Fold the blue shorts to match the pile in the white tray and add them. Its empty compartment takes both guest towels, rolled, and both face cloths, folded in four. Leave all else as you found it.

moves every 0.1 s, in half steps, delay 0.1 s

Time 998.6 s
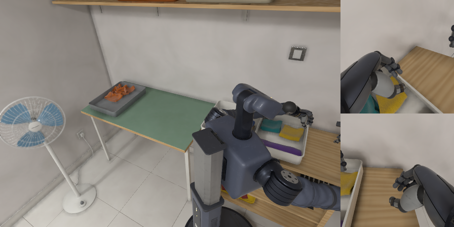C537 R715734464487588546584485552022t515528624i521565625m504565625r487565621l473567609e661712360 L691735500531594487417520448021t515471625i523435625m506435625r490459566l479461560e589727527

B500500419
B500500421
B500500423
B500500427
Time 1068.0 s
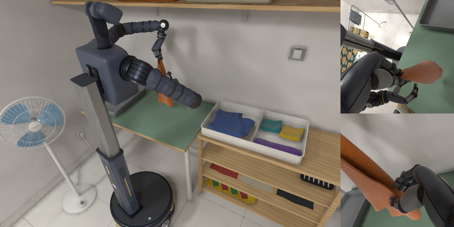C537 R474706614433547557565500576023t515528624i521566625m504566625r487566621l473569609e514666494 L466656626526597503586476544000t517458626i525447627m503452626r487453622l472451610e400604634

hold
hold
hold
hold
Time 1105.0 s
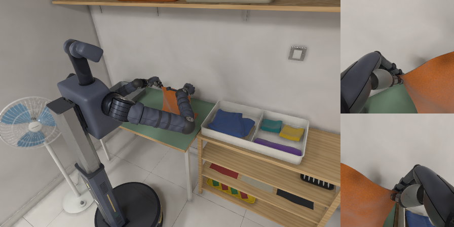C537 R509711586505584554546450574000t515537625i518550625m504549627r487547622l473549610e502682461 L460711616546584529455550426000t515457626i525447626m503451627r487453622l472451610e351712578

R528498518 L529500522 B483499502
R525498518 L527500519 B483499502
R527498517502502499500 L527498520 B483499501
R524500516 L527498520500502500500 B484499501
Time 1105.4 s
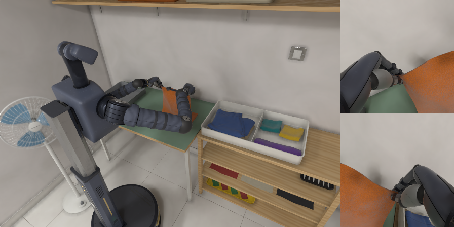C537 R510711586505584554545450574000t515537625i518550625m504549627r487547622l473549610e498681461 L460711616546584529455550426000t515457626i525447626m503451627r487453622l472451610e351709574

R525500518500502500500 L524500519 B485500501
R524500519 L522500521 B485500501
R522500518 L522500521 B485500502
R518498519 L521498519 B486499503
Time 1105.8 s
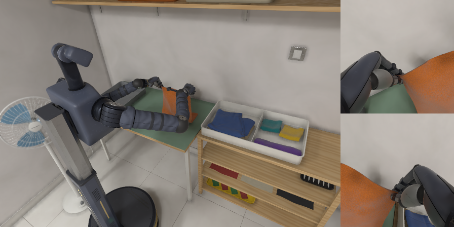C537 R510711585505584554546450573000t515537625i518550625m504549627r487547622l473549610e494679461 L461711615546584528454550426000t515457626i525447626m503451627r487453622l472451610e351707570

R518498519 L520498518 B487499502
R519500518500502500500 L518500519499502498500 B487500501
R521500514 L521500516 B487500500
R519500511 L520500512 B488500502
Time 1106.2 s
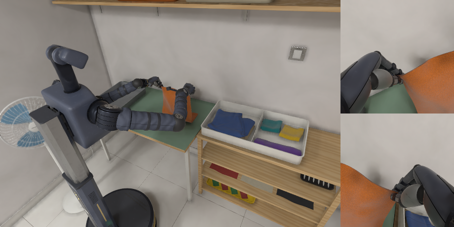C537 R510711585505584554546450573000t515537625i518550625m504549627r487547622l473549610e490677462 L460711616546584528454549426000t515457626i525447626m503451627r487453622l472451610e351705566

R514498512 L517498512 B489500502
R513500513 L514500514 B490500502
R513500513500502500500 L514500514 B491500501
R514498512e500488513 L513498513 B492500501
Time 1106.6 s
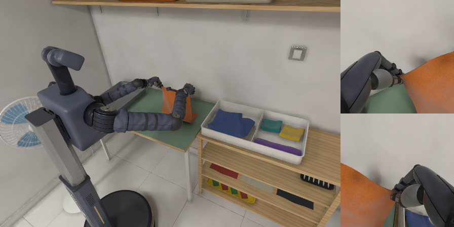C537 R510711585505584554546450573000t515537625i518550625m504549627r487547622l473549610e486676462 L461711615546584528454550426000t515457626i525447626m503451627r487453622l472451610e351702563

R512500508e502486512 L510500510 B493500501
R511500507 L511498507 B493500501
R508498507 L509500505 B494500501
R507498505 L507500505500502500500 B495500501
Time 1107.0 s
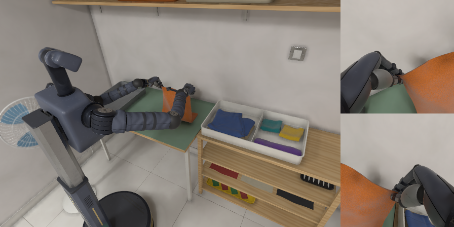C537 R510711585505584554546450573000t515537625i518550625m504549627r487547622l473549610e484673462 L461711615546584528455550426000t515457626i525447626m503451627r487453622l472451610e352701560

R505500503 L505500506e501490507 B496500501
R505502503 L505500503 B497500501
R504500502 L504500502
L503500500
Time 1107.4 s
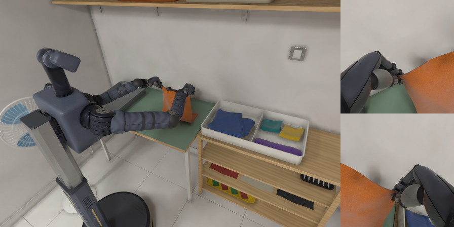C537 R510711585505584554546450573000t515537625i518550625m504549627r487547622l473549610e483672463 L461711615546584528454549426000t515457626i525447626m503451627r487453622l472451610e351699560

hold
R502500499
hold
hold
hold
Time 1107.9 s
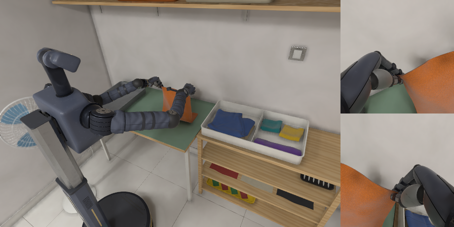C537 R510711585505584554546450573000t515537625i518550625m504549627r487547622l473549610e483672463 L461711615546584528454550426000t515457626i525447626m503451627r487453622l472451610e351699560

hold
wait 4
Re502504499 L500498500e500506503
R500498500e504506499 Le501510504
Re506508498 Le502512506
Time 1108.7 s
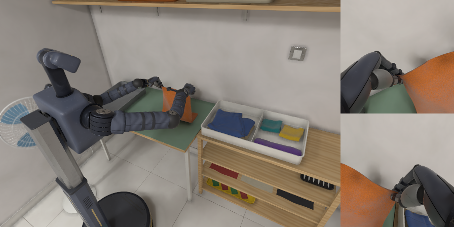C537 R510711585505584554546450573000t515537625i518550625m504549627r487547622l473549610e483673463 L461711615546584528454550426000t515457626i525447626m503451627r487453622l472451610e352700561

Re506508498 Le502514506
Re506510498 Le502516506
Re506510498 Le503518508
Re506512498 Le503520508
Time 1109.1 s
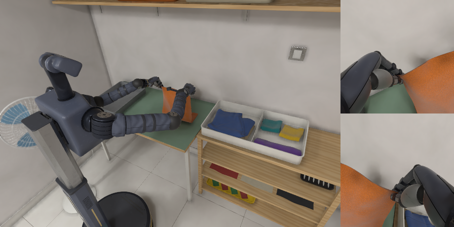C537 R510711585505584554546450573000t515537625i518550625m504549627r487547622l473549610e485675462 L461711615546584528454550426000t515457626i525447626m503451627r487453622l472451610e352704562

Re508514497 Le505522509
Re508516497 L500498500e505522509
R500498500e506518498 Le506524511
Re506518498 Le506524511
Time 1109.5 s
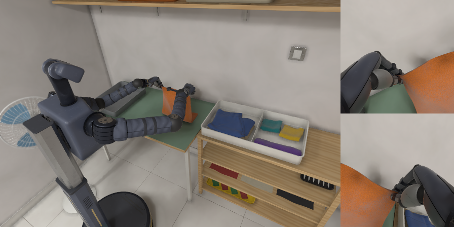C537 R510711585505584554546450573000t515537625i518550625m504549627r487547622l473549610e486678462 L461711615546584528454550426000t515457626i525447626m503451627r487453622l472451610e353707564

Re506518498 Le506524511
Re506516498 Le507524509
Re504518499 Le507524509
Re504520499 Le509524508
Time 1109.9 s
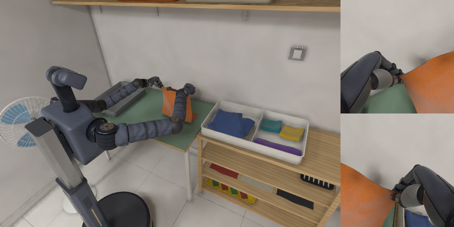C537 R510711585505584554546450573000t515537625i518550625m504549627r487547622l473549610e487681461 L461711615546584528454549426000t515457626i525447626m503451627r487453622l472451610e354713566

Re504520499 Le509524508
Re504520499 Le509522508
Re503520500 Le509520508
Re503520500 Le509520508
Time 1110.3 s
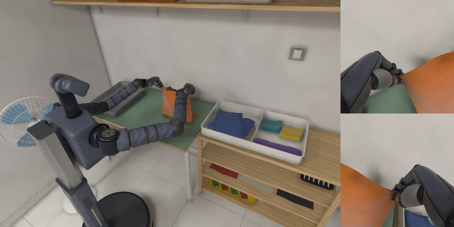C537 R510711585505584554546450573000t515537625i518550625m504549627r487547622l473549610e488686461 L461711615546584528454549426000t515457626i525447626m503451627r487453622l472451610e356718568

Re503520500 Le509520508
R499500498e501520502 Le511520507
Re501520502 Le511520507
Re500522503 Le511520507
